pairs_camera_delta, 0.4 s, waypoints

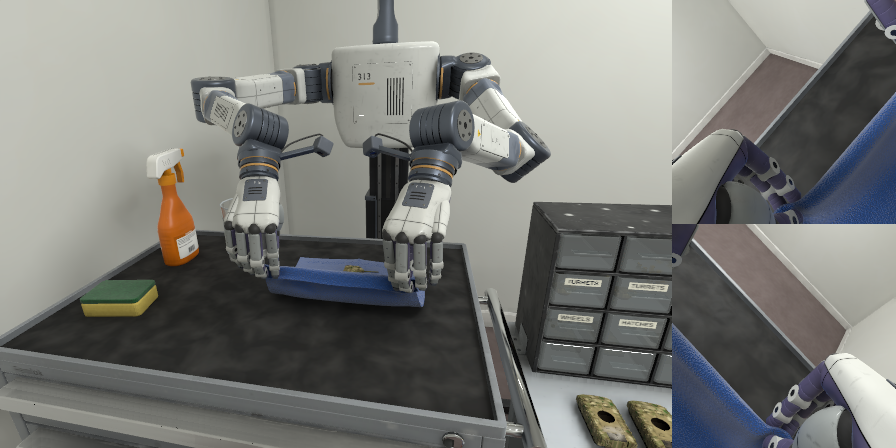R -99 68 576, 4 94 35, 0 35 -94, 3, tips 16 33 125, 21 51 126, 4 51 126, -12 47 122, -28 49 109. L 95 78 528, 4 94 35, 50 -32 81, 3, tips 15 -35 125, 21 -53 126, 4 -54 125, -12 -47 122, -27 -49 109. Base. Camera 331, -4 -94 -35

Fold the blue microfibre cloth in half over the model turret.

R: position x=+1 y=-7 z=+2 rotation rx=-0.2 ry=+0.7 rz=+0.1 grip=-3 thumb thumb_x=-1 thumb_y=+4 thumb_z=-1 index index_x=+0 index_y=-4 index_z=-1 middle middle_x=+0 middle_y=-2 middle_z=+0 ring ring_x=+0 ring_y=+0 ring_z=+0 little little_x=+0 little_y=+1 little_z=+0 | L: position x=+2 y=-8 z=+3 grip=-3 thumb thumb_x=+0 thumb_y=-4 thumb_z=-1 index index_x=-1 index_y=+3 index_z=-1 middle middle_x=+0 middle_y=+1 middle_z=+0 ring ring_x=+0 ring_y=+0 ring_z=+0 little little_x=+0 little_y=+0 little_z=+0 | base forward=+0 left=+0 turn_left=+0.0
